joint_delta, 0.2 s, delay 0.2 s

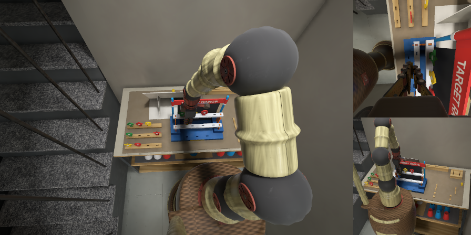R joints -8 1 41 110 2 27 -78, 448 60 229, 0 1 -100, 99 -10 0, 5. Torso joints 322. Base. Camera 41 184 1036, 48 -7 -88, -14 -99 0

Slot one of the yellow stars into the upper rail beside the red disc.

R617488463482489569394495 B500500500
